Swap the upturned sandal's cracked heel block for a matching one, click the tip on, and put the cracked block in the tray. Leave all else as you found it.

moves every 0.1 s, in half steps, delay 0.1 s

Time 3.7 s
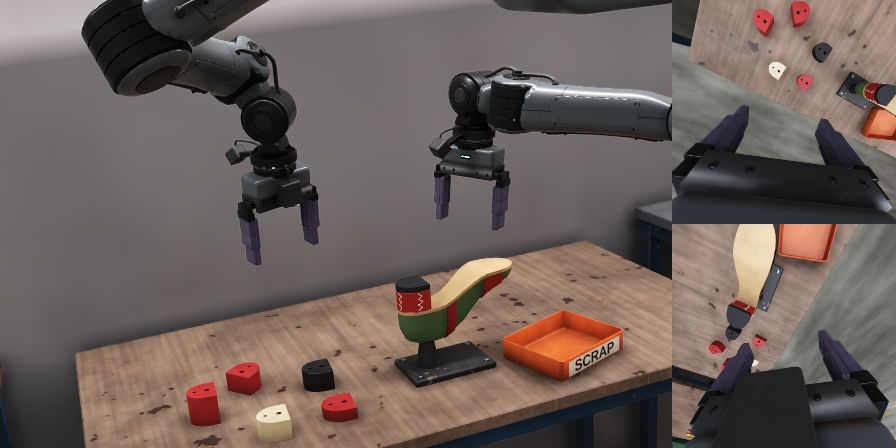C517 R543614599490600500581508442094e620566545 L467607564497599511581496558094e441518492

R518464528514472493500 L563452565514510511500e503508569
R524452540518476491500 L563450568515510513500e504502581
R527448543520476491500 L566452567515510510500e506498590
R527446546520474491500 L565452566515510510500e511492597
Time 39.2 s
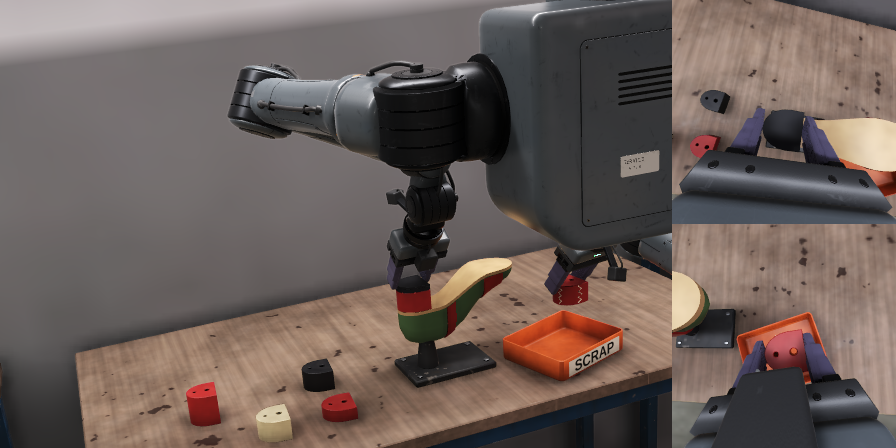C517 R590659631472582550588501548053e636632520 L516646621481582555594500533053e467550568

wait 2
L501524493
L499516494
L501510496
L500506497e502492501
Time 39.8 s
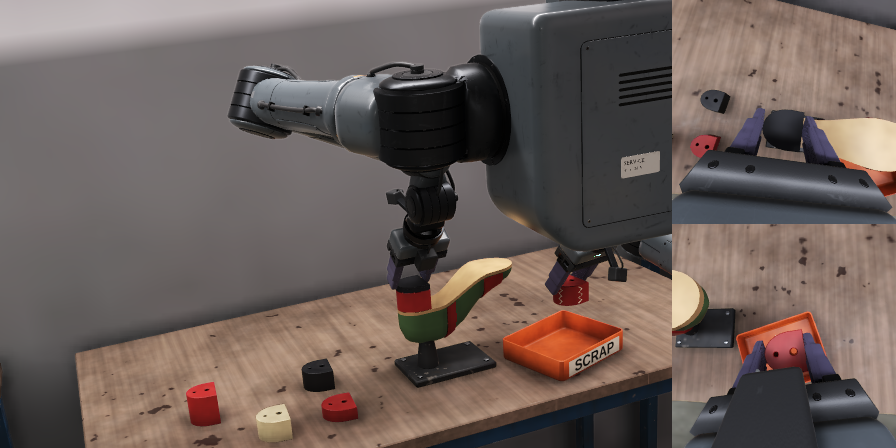C517 R590659631472582550588501548053e636632520 L516646621481582554594500533053e467550568

L500502500e500494500
L500500500e497500497
L500498500e498496499
L500496500
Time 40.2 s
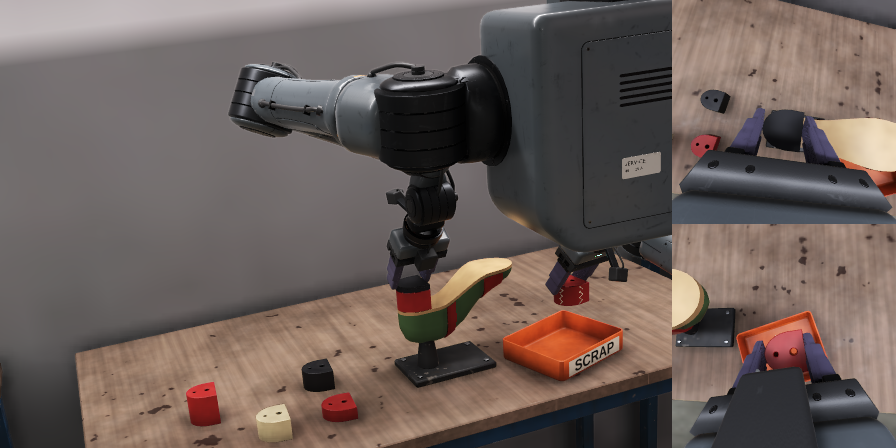C517 R590659631472582550588501548053e636633520 L516646621481582554594500533053e467549568

hold
hold
L500500500500500500500
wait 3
R500516503 L500500500500500500520
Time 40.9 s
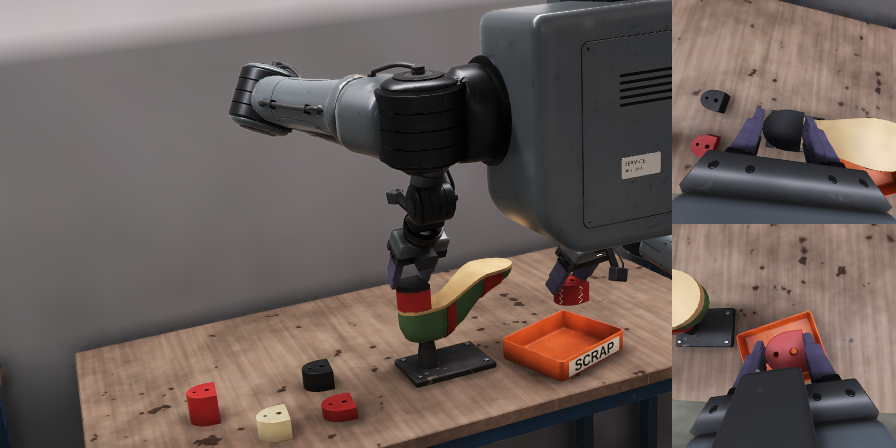C517 R590659631472582550588501548053e636633520 L516646621481582554594500533053e467549569

R499536507
R499558507
R499572504
R500574500
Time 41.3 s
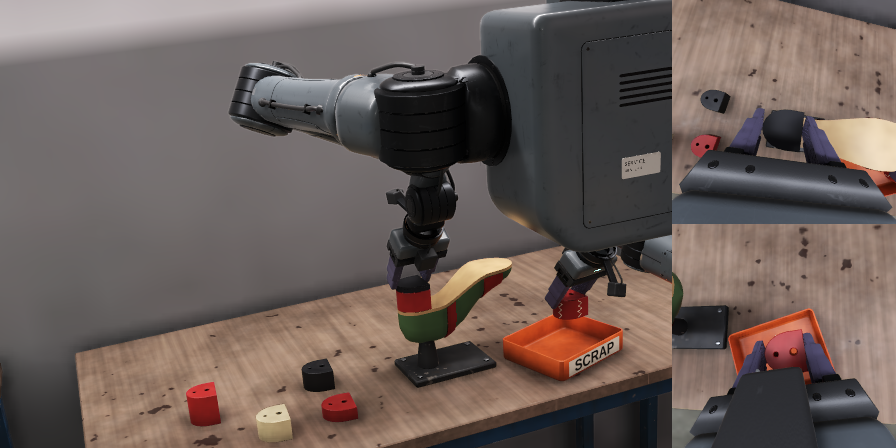C517 R590669632472582550588501548053e637633521 L516645621481582554594500533062e467549569

R500568500
R500552500
R500536500
R500524500
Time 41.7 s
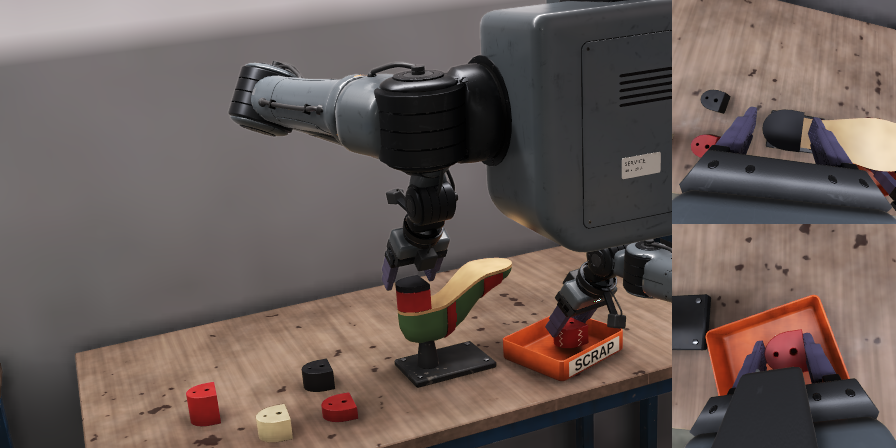C517 R590682632472582550588501548053e640633521 L516645621481582554594500533073e467549569

R500516500
hold
hold
hold
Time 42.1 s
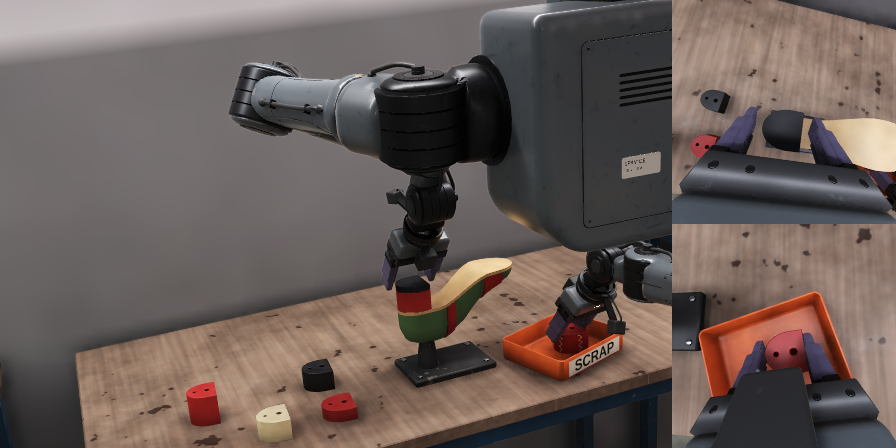C517 R590684632472582550588500548053e640633522 L516645621481582554594500533073e467549569

hold
hold
L498500499498500499500
hold
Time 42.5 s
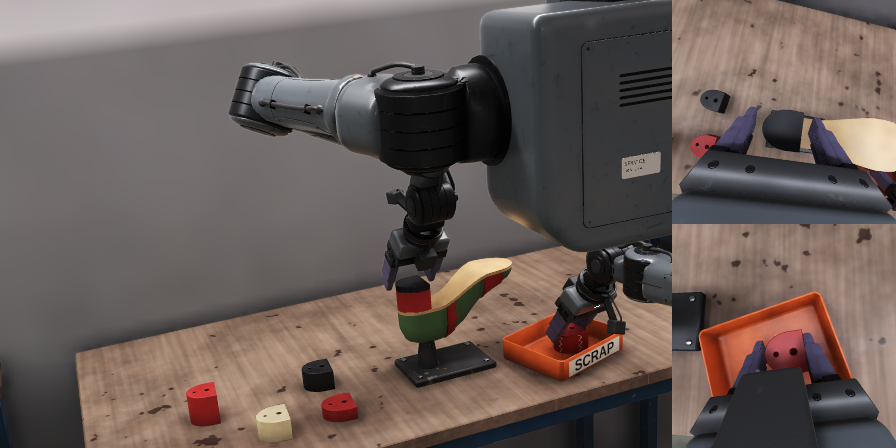C517 R590684632472582550588500548053e640633522 L516646621481582554594500533073e467549569

hold
hold
R500500500
L498500499
hold
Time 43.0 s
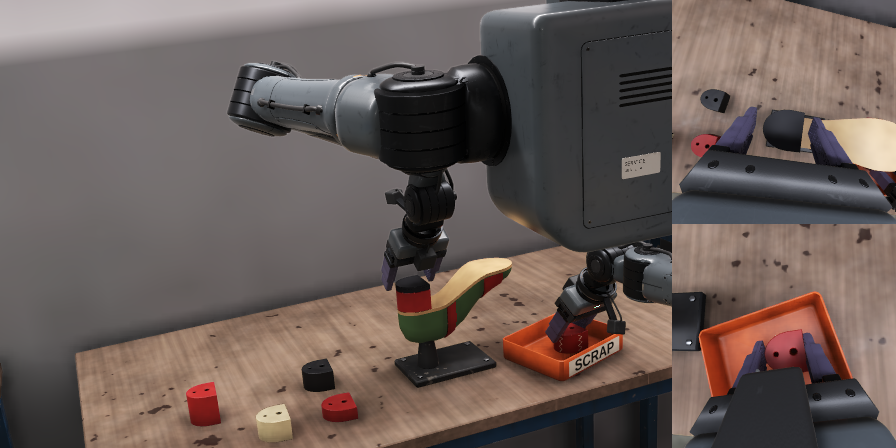C517 R590684632472582550588500548053e640633522 L516646621481582553594500533073e467549568

hold
R500500500500500500514 L502484501
L501466498
L505454488
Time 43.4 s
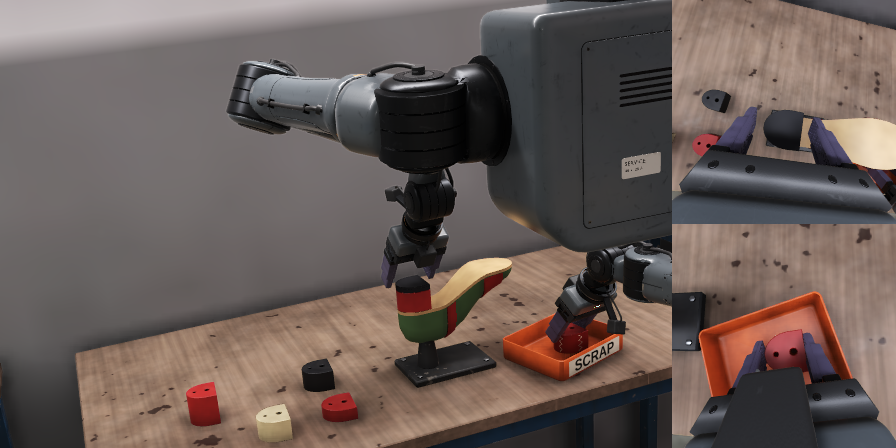C517 R590684632472582550588500548053e640633522 L516643620482582554594500533073e466548568

L509452476
L514456465e512458505
L516464456e527442512
L515476460e531442513
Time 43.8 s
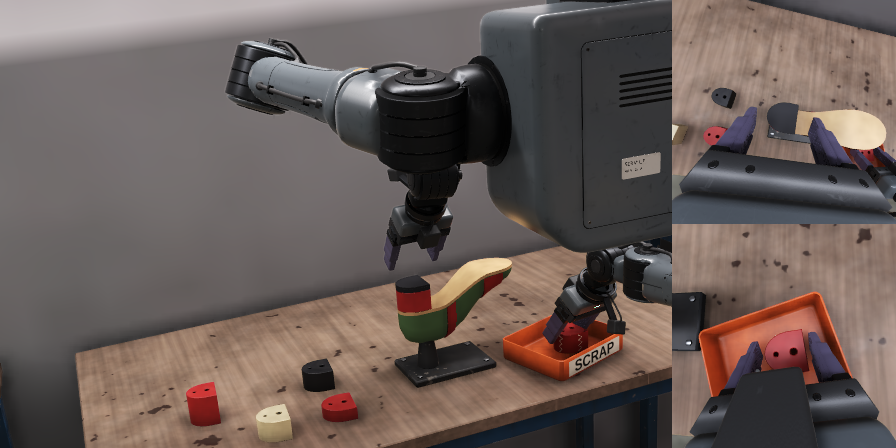C517 R590684632472582550588500548067e640633522 L518633614482582554594500533073e467541568

R500498500 L511486470e530454511
R498486499 L506494484e516476506
R500470497 Le504492501
R504448493
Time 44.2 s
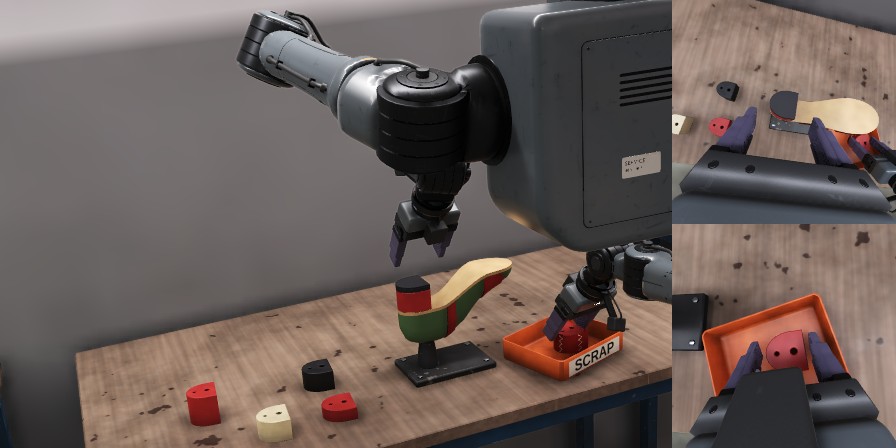C517 R590682632472582550588500548067e640633521 L520630609482582554594500533073e472531570

R507428488
R515424476 L500500500
R518432466
R519448467
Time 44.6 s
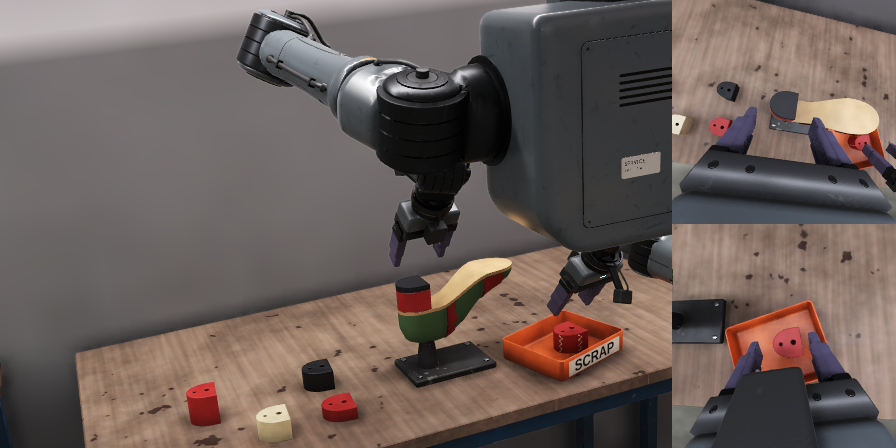C517 R591669629472582550588500548067e640632518 L520630609481582554594500533073e473531570

R514466473
R507484488
hold
R499500502
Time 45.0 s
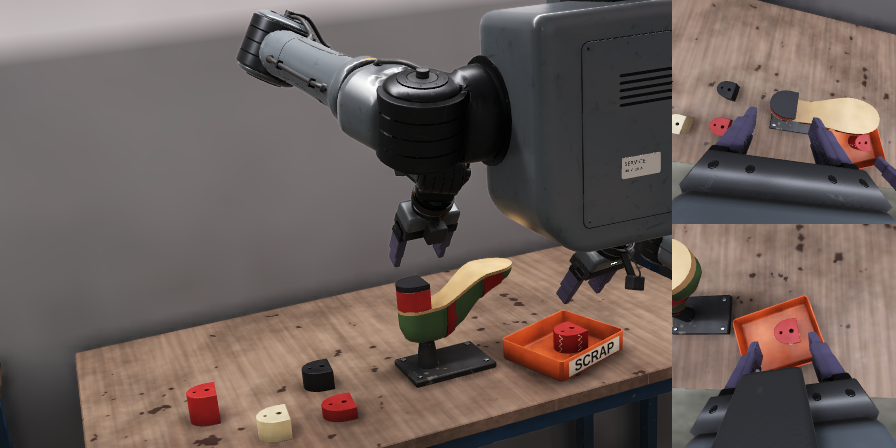C517 R595660623472582550588500548067e638630511 L520630609481582553594500533073e472531570

hold
hold
hold
R500500500
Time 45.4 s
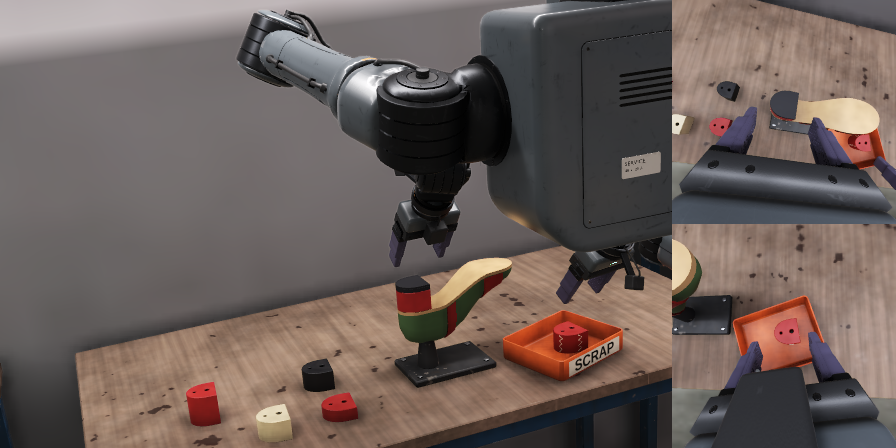C517 R595660623472582550588500548067e638630512 L520630609481582554594500533073e473531570

hold
hold
hold
hold
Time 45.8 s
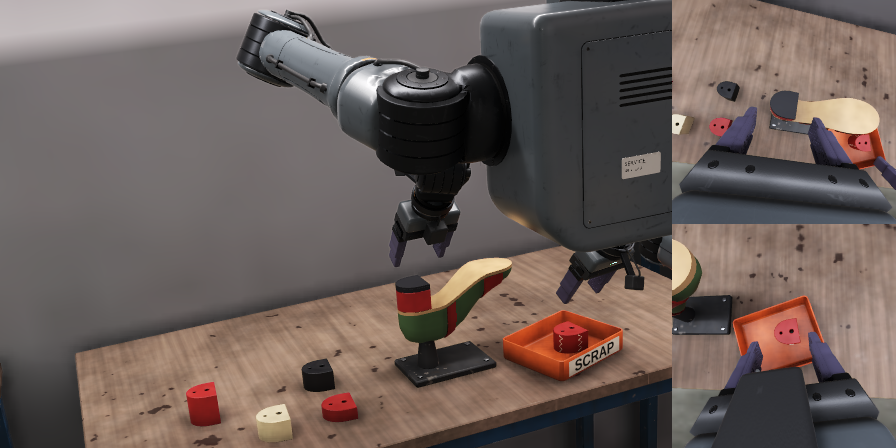C517 R595660623472582550588500548067e638630512 L520630609481582554594500533073e473531570

done
